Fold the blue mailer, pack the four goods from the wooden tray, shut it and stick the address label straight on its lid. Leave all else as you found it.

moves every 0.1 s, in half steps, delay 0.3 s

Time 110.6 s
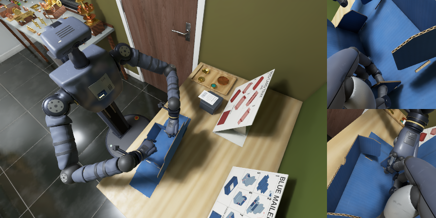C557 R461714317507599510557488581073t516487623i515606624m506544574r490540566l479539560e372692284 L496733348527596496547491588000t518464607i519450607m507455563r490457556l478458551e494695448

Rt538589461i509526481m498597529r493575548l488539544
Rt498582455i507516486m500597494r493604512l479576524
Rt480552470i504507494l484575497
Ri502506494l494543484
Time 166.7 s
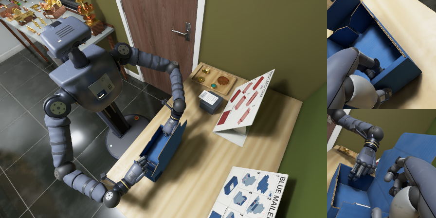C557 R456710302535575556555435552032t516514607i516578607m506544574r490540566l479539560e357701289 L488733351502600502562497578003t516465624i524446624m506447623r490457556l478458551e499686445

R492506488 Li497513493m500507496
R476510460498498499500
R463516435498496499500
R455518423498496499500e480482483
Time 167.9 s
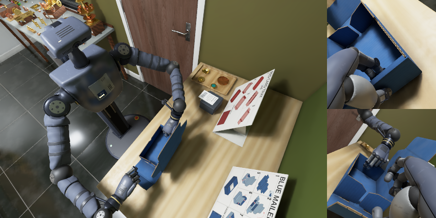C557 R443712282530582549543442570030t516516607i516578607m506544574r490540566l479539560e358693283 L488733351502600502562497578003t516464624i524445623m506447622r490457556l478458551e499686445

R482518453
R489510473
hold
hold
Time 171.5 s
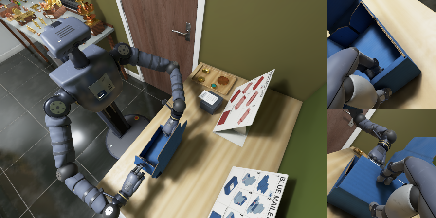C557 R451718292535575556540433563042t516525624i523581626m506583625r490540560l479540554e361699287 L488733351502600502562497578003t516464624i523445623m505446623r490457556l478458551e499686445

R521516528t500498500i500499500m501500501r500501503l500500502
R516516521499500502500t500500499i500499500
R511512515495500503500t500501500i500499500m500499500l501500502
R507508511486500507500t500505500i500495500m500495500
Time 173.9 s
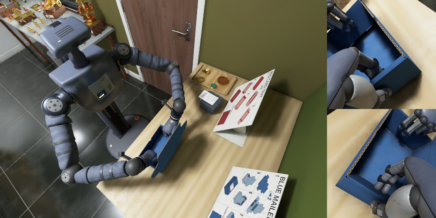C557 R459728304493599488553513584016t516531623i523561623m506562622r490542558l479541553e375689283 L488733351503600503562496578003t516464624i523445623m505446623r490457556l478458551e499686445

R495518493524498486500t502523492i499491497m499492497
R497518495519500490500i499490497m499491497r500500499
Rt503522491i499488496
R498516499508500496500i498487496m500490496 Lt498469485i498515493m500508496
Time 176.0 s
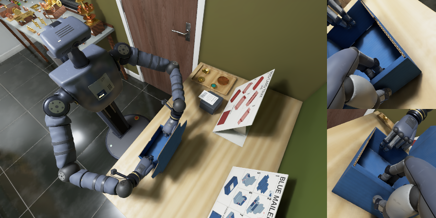C557 R458730303517595526551469580010t516538621i524563625m507563623r490543556l478542551e365697286 L488733351503600502562497578003t516464624i524445623m506446623r490457556l478458551e499686445

R504534508482500516500m500495498
R504534508482500516500
R504536508486500514500t501510497i499494498
R504534508493498512500
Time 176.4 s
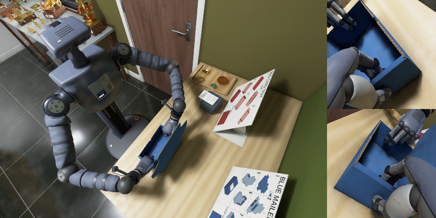C557 R458731302513597518553477582008t516539621i524561625m506562623r490543555l478542551e366695285 L488733351503600502562497578003t516464624i524445623m506446623r490457556l478458551e499686445

Ri499496499
Rm500499500
hold
Rt501510497
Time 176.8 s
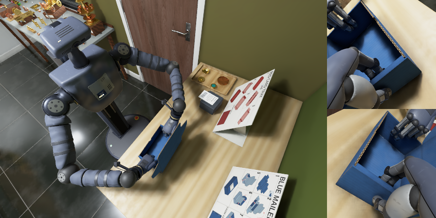C557 R458732303507600506554492584006t516538622i523558624m506559622r490543554l478542551e368693284 L488733351503600502562497578003t516464624i524445623m506446623r490457556l478458551e499686445

R501528506502500507500t500505499i500499500r500500501
R502526507499500507500t500499500i500501500m500500499r500500501
R502524507498500509500t500499500i500502500m500502500r500500501
R501522506498500509500t500502499i500501500m500501500r500500501
R500520503499500507500t500502499i500501500m500501500
Rt500500499i500503500m500503500
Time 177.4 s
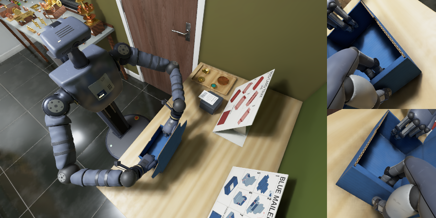C557 R458732303506600504554493584007t516536623i523558624m506558622r490543554l478542550e368693284 L488733351503600502562497578003t516464624i524445623m506446623r490457556l478458551e499686445

Rt501499499i500504500
hold
hold
hold
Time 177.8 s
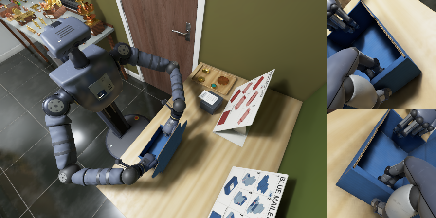C557 R459732304504600502554497584013t515532623i523559624m506560622r490543553l478542550e369693284 L488733351503600502562497578003t516464624i524445623m506446623r490457556l478458551e499686445

Rr500500502
R498520499t501502500
R497524500r499499503
R497530500
R497532500t500503499
R497536497r500500504
Rt500504499
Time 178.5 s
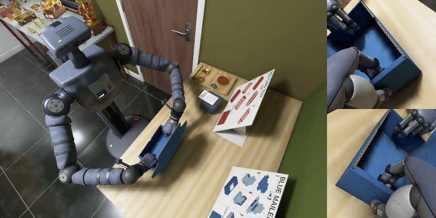C557 R459733304504600502554497584017t516531622i523563624m506563622r490543553l478542550e369693284 L488733351503600502562497578003t516464624i524445623m506446623r490457556l478458551e499686445

Rt500505499
hold
Rt500506499r500500505
hold
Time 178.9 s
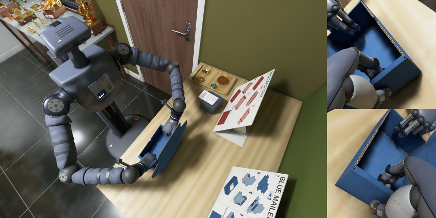C557 R459733304505600501554497584018t516530622i523563624m506563622r490543553l478542550e369693284 L488733351503600502562497578003t516464624i523445623m506446623r490457556l478458551e499686445

Rt500506499
Rt500506499r500500505 Lt501469485i496517492
hold
Rt500507498r500500506
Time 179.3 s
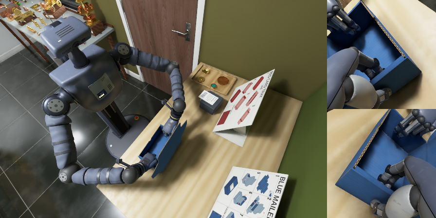C557 R459733304505600501554497584017t516531622i523563624m506563622r490543553l478542550e369693284 L488733351503600502562497578003t516464624i523445623m506446623r490457556l478458551e499686445

L498514499502498501500t500479491i498511495m500505497
L500516500500494503500t500495499i500503499m500501500
R497534500t500507498 L500518500499490504500t500501500i501499500m500499500
L502520501497488503500t500502500i501497500m500498500
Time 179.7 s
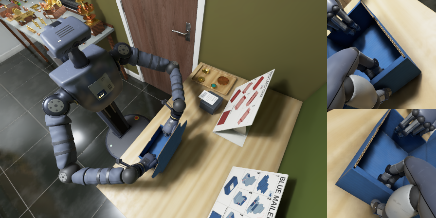C557 R459733304505600501554497584017t516531622i523563624m506563622r490543554l478542551e369693284 L488733351503600502562497579003t516464624i522445623m506446623r490457556l478458551e499686445

L503520503497488503500t500499499i500498500m500499500
Lt500499499i500498500m500498500
Rt500507498 Lt500506499i500491501m500491501r500501502l500501501
Lt500507500m500489502r500503507l500500503
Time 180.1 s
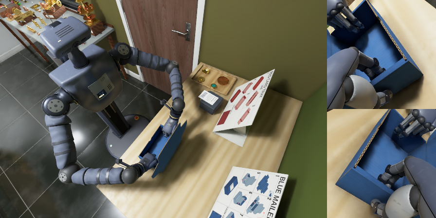C557 R459733304505600501554497584016t516531622i523563624m506563622r490543554l478542551e369693284 L488733351502600499556500583010t515469624i523444623m506445623r490456555l478458551e498687447

Rt500508498r499500505 L503520505t500508500i501492502m500490502r500505508l501502505
Lt500503500i501496501r500502509l500501503
Lt500500501m501497501r500501510l501502504
Rt500508497 L503528503502500507500i500498500r500501510
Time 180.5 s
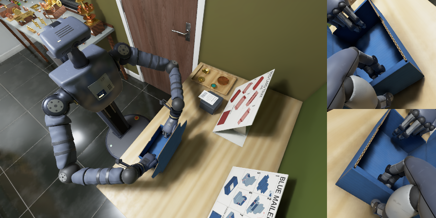C557 R459733304505600501554497584016t516531622i523563624m506563622r490543554l478542551e369693284 L488733351502600499555500584024t515474624i523435624m506436624r490458556l478459553e498687448

L503532503r500501510l501501503
L503534503501498506500t500499500r500500511
Rr500500505 L503536503502498507500r500500512l500500502
L503538503505500507500r500499513
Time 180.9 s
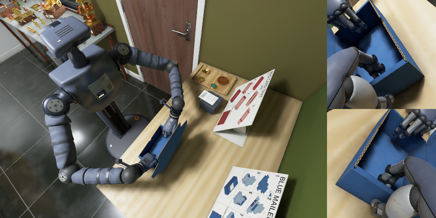C557 R459733304505600501554497584016t516532622i523563624m506563622r490543554l478542551e369693284 L488732351501600497555502584029t515476625i524432625m506432625r490461560l479461558e498687449

R497532500 L503536503505500507500r499499513
R498524499508498506500t501509497 L503528503504500508500r499498514
R497514497512498505500 L505518504502500510500r499497514
R497498497514500502500r501500505 L505504504499500510500r499496513
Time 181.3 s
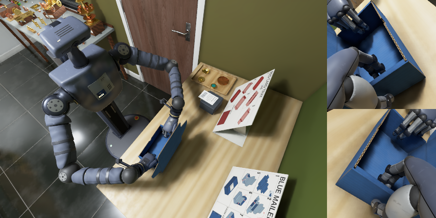C557 R459733304505600501554497584016t516532622i523563624m506563622r490543554l478542551e369693284 L488732351501600494554505584029t515475625i524431625m507432625r491462562l478461559e498688450

R498486499515500497500t501508498 L504492501497502510500r499494513
R500480500514500496500r501500501 L501488498497502510500r500496510
R500480500508500496500r500499500 L499488502496500507500r500497506e502492504
R500490500t500499501i500501501r499500500 L500492503r501501494
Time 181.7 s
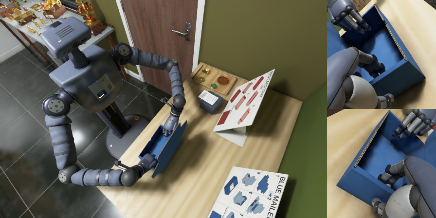C557 R458732303505600506554492584014t516534621i523563624m506563622r490543558l478542551e368693284 L488730352497599490554510584029t515475625i524431625m507432625r490461571l478461560e497688453

R500496500t500496501i500501500r499500499 Lr500502490
R500500500t499495502r500500498 Lr500502490
Rt499493502i500502500m500502501r500499500l500499501
Rt499492502i501503501m500504502r500500502l501498505
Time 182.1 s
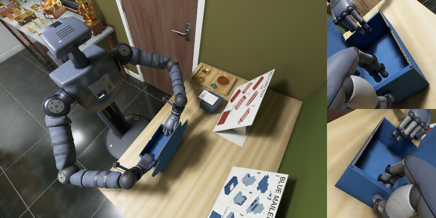C557 R458729304507599511553487584010t516538621i523563625m506563622r490543559l478542551e367693284 L488728352493599488554514583029t515475625i524431625m507432625r490458575l478461560e498687454

Rt499493502i501503501m500504503r500497504l500499503 Lr500500498
R499502502t500495501i500503501m500503502r500498504l501499505
R497502503t500497501m500502501r500499502l501499504 L500500500
Rr500500502
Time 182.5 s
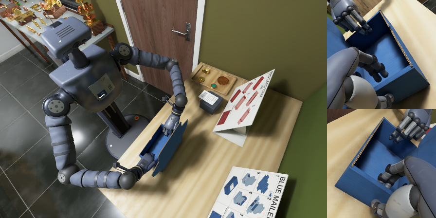C557 R458729303507599511553487584021t515530623i523566625m506565623r490542559l478540554e368693284 L488728351493599488554514583029t515475625i524431625m507432625r490460567l478461560e498687454

Ri500501500r500500502l500499502
R500500500t500499500r500500502l500500502
Rr500500502
Rr500500502 Le493516496
Le481534495
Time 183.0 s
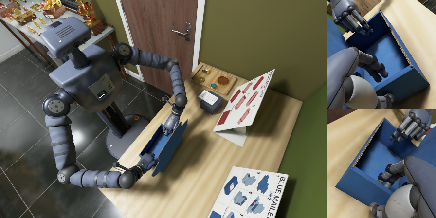C557 R458729304507599511553487584028t515526624i523568625m506568625r490540564l479539558e367693284 L488728351493599488554514583029t515475625i524431625m507432625r490460566l478461560e498687454

L497502500e474546491
Le470548486
Le469548484
Le467546480
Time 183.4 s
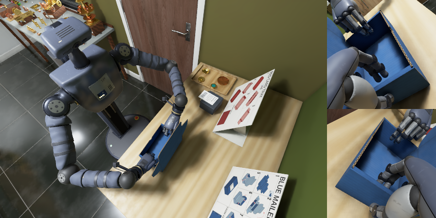C557 R458729304507599511553487584029t515525624i523569625m506568625r490540566l479539560e367693284 L488728351493599488554514583029t515475625i524431625m507432625r490460566l478461560e496691453

Le467542480
hold
hold
L502500501500500500500
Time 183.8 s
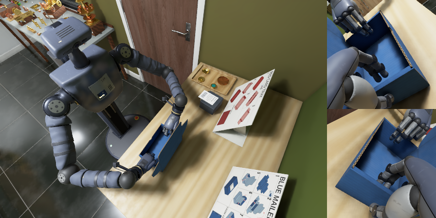C557 R458729304507599511553487584029t515525624i523569625m506568625r490540566l479539560e367693284 L488728351493599488554514583029t515475625i524431625m507431625r490460566l478461560e489701450

hold
hold
R500486500501500498500 L500484500499500502500
R499468502503502500500 L503464503
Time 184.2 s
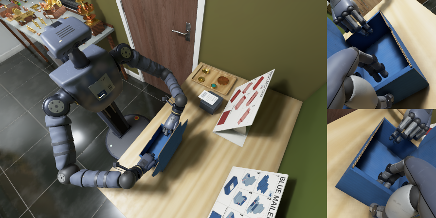C557 R458729304507599511553487584029t515525624i523569625m506568625r490540566l479539560e367693284 L488728352493599488554514583029t515475625i524431625m507431625r490460566l478461560e487704449

R497442500504506498500 L507440514499498502500
R496424499504510495500t500497500i500503500m500504500 L508426530499494502500t500504500i500496500m500496500
R489426491504520495500 L511438556504484498500t500512500i500488500m500488500
R483438486503530497500 L514462580511476496500t500520500i500480500m500480500
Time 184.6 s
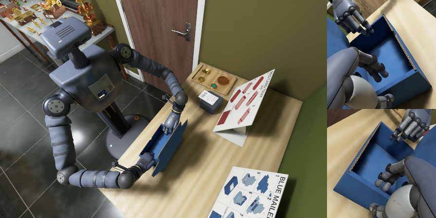C557 R458724304508599513554485583029t515525624i523569625m506568625r490540566l479539560e367692283 L489723352492599487553515583029t515475625i524431625m507431625r490460566l478461560e488703449

R480448483503534497500 L517476589514472496500t500517500i500483500m500483500
R478454482503534497500e447472485 L517478592514470496500
R480458481501534498500e448472488 L523484592512470495500
R480458481501536498500 L531492591511470496500e480462590
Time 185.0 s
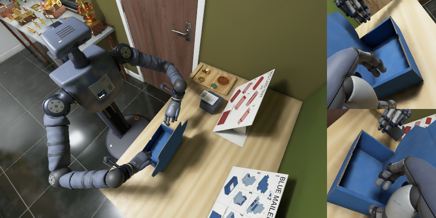C557 R456709302513598513567482572035t515522624i523572625m506572625r490540566l479539560e361688280 L492711366495599491542510590059t515490625i524416625m507416626r490460566l478461560e490697459

R480458481501536498500 L541502589507472498500
R480458481501534498500 L547508584503472500500
R480458481501534496500 L553514580503472500500
R478460482501534496500 L554518579501472498500
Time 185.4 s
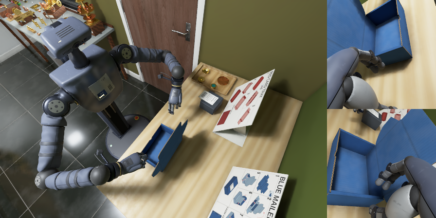C557 R451699297518598510584480551035t515522624i523572625m506572625r490540566l479539560e350683278 L498709386500600499520501598072t515496625i524410625m507410626r490460566l478461560e487689479

R480458481501534498500 L556518580500472500500e462438567
R480458481501534498500 L557518579500472500500e461456553
R481458482500534497500 L555520577500472500500e457494537
R481458482501534498500 L556522580500472500500
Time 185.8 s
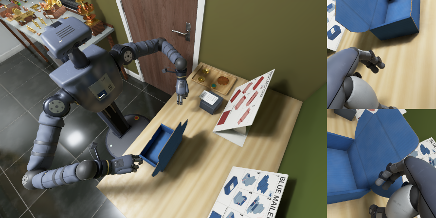C557 R447690293522597505593477528035t515522624i523572625m506572625r490540566l479539560e341677277 L509712404500600499499501600072t515496625i524410625m507410626r490460566l478461560e480677497

R481458482501534498500 L556522580502472501500
R481462482501532498500 L556520580503472500500
R486470486501524498500 L556520580501470498500
R491480490501516498500 L556520580501470498500
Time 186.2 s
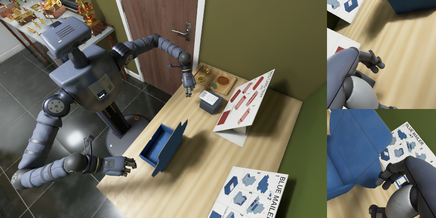C557 R443681289525597500597475503035t515522624i523572625m506572625r490540566l479539560e335671276 L522716421500600498478502597072t515496625i524410625m507410626r490460566l478461560e470674506

R495492496500508500500 L555520577500472500500
L555520577500472500500
L555518577500472500500
L555518577503472500500e499498502
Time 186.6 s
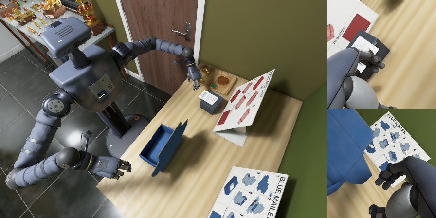C557 R440675286526597497596474487035t515522624i523572625m506572625r490540566l479539560e332667276 L534720438501600499457502590072t515496625i524410625m507410626r490460566l478461560e463681508

L555518577501472498500e504494501
R500500500 L552518572501474498500
L539514556500480500500
L526508537500488500500
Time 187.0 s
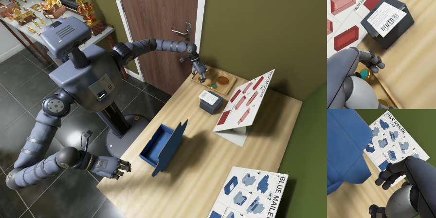C557 R440675286525597496596475486035t515522624i523572625m506572625r490540566l479539560e332667276 L546724455501600499439501579072t515496625i524410625m507410626r490460566l478461560e461682508

L513504519501494498500
hold
hold
hold
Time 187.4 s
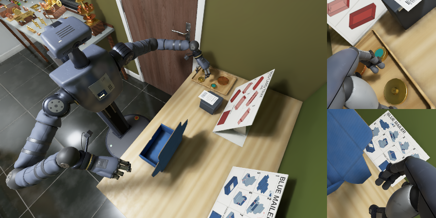C557 R440675286525597497596475486035t515522624i523572625m506572625r490540566l479539560e333667276 L554726466501600498429502570072t515496625i524410625m507410626r490460566l478461560e462682508

hold
hold
L501508498
L501520498
L501534498
